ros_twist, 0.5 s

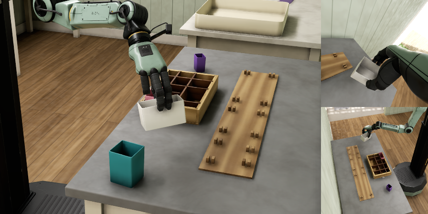R 590 -316 175, 19 -10 -98, 40 -90 17, 65, tips 19 13 149, 31 97 150, 8 97 150, -14 51 67. Base. Camera 838 -1557 748, -18 89 -42, 98 20 2

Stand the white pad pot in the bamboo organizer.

twist: {linear: {x: 0.060, y: 0.235, z: -0.004}, angular: {x: -0.10, y: -0.01, z: 0.69}}
gripper: {position: 0.051}
thumb: {thumb_x: 0.000, thumb_y: 0.000, thumb_z: 0.000}
index: {index_x: 0.000, index_y: 0.000, index_z: 0.000}
middle: {middle_x: 0.000, middle_y: 0.000, middle_z: 0.000}
ring: {ring_x: 0.000, ring_y: 0.000, ring_z: 0.000}
cmd_vel: {linear: {x: 0.000, y: 0.000}, angular: {z: 0.000}}
